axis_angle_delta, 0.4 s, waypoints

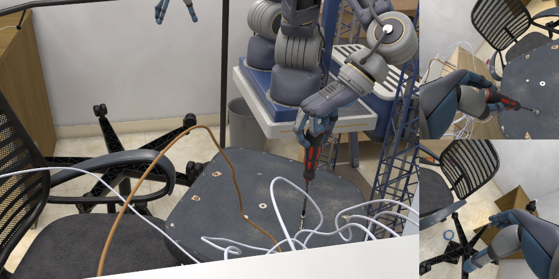R 521 8 951, 0 0 -100, 100 0 0, 81, tips 13 -10 103, 18 89 104, 3 90 105, -11 90 102. L 338 581 880, 4 1 -100, -100 -7 -4, 21, tips 13 -20 104, 19 -53 105, 5 -54 105, -8 -36 47. Camera 650 1224 1289, -16 -84 -51, -98 18 1

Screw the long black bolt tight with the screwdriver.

right position: 0.0 0.0 0.0; rotation: 0.46 -0.82 0.32 0.1
left position: -0.1 0.2 0.0; rotation: 0.01 -0.01 1.00 46.7; gripper: 0.7; thumb: 0.2 -2.2 -0.7; index: -0.1 0.8 -0.3; middle: 0.0 1.4 -0.7; ring: 0.0 0.0 0.0
